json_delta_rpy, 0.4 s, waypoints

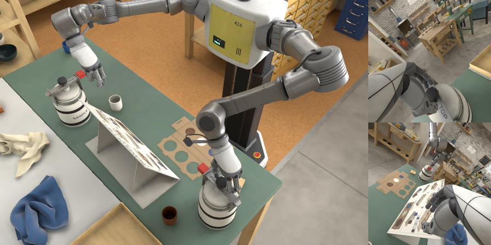R 650 -244 1184, 0 1 -100, 18 98 1, 35, tips 14 26 134, 25 77 136, 7 76 136, -11 43 71. L 655 365 1102, 1 -1 -100, -24 -97 1, 46, tips 14 -20 134, 26 -82 135, 7 -82 135, -11 -43 71. Base. Camera 1134 614 2046, -48 -42 -77, -65 76 0

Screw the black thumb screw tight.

{"right": {"position": {"x": 0.1, "y": 0.3, "z": 0.0}, "grip": 0.34, "thumb": {"thumb_x": -0.3, "thumb_y": -0.9, "thumb_z": 0.1}, "index": {"index_x": 0.8, "index_y": 0.7, "index_z": 0.0}, "ring": {"ring_x": 0.0, "ring_y": 0.3, "ring_z": -0.5}}, "left": {"position": {"x": 0.2, "y": -1.9, "z": 0.3}, "rotation": {"roll": 0.6, "pitch": 0.9, "yaw": 40.2}, "grip": 0.39, "thumb": {"thumb_x": 0.1, "thumb_y": -1.2, "thumb_z": -0.2}, "index": {"index_x": 0.0, "index_y": 3.5, "index_z": 0.0}, "middle": {"middle_x": 0.0, "middle_y": 5.9, "middle_z": 0.0}, "ring": {"ring_x": 0.0, "ring_y": -0.2, "ring_z": 0.2}}, "base": {"forward": -0.3, "left": -0.3, "turn_left": 0.0}}
